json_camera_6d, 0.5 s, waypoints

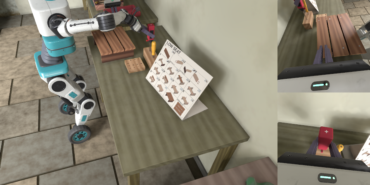R 91 -407 1547, 74 31 59, 26 68 -69, 42. L -175 -578 1776, 26 97 3, -93 25 -26, 9. Base. Camera 998, 0 -71 -70
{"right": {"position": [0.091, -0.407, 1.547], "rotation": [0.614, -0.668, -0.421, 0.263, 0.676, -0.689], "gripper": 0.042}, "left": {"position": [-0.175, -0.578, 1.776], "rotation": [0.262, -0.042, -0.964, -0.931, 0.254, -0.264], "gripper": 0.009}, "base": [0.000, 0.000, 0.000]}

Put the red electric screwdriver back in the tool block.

{"right": {"position": [0.090, -0.376, 1.578], "rotation": [0.614, -0.666, -0.424, 0.256, 0.676, -0.691], "gripper": 0.028}, "left": {"position": [-0.175, -0.578, 1.776], "rotation": [0.267, -0.029, -0.963, -0.930, 0.254, -0.265], "gripper": 0.010}, "base": [0.000, 0.000, 0.000]}
